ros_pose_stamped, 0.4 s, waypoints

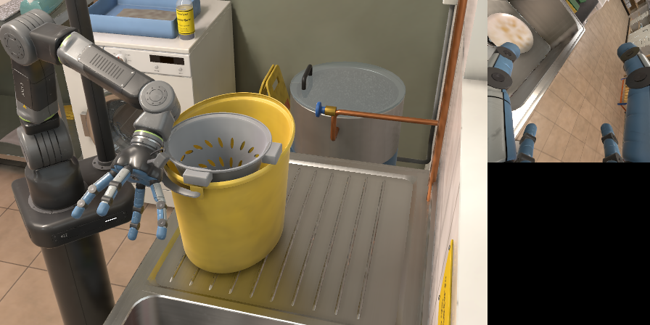R 556 35 1121, 55 -62 -56, -71 -70 8, 150, tips 0 -86 147, 86 0 147, 0 86 147, -86 0 147. Camera 1458 -154 1860, -73 37 -57, 47 88 -4
pose: {position: {x: 0.5558, y: 0.0347, z: 1.1210}, orientation: {x: 0.821, y: -0.324, z: 0.419, w: 0.212}}
gripper: {position: 0.1501}
thumb: {thumb_x: 0.0000, thumb_y: -0.0858, thumb_z: 0.1467}
index: {index_x: 0.0856, index_y: 0.0000, index_z: 0.1468}
middle: {middle_x: 0.0000, middle_y: 0.0856, middle_z: 0.1468}
ring: {ring_x: -0.0856, ring_y: 0.0000, ring_z: 0.1468}

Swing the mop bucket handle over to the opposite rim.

pose: {position: {x: 0.5421, y: 0.0275, z: 1.1365}, orientation: {x: 0.821, y: -0.324, z: 0.419, w: 0.212}}
gripper: {position: 0.1335}
thumb: {thumb_x: 0.0000, thumb_y: -0.0738, thumb_z: 0.1467}
index: {index_x: 0.0741, index_y: 0.0000, index_z: 0.1468}
middle: {middle_x: 0.0000, middle_y: 0.0741, middle_z: 0.1468}
ring: {ring_x: -0.0741, ring_y: 0.0000, ring_z: 0.1468}
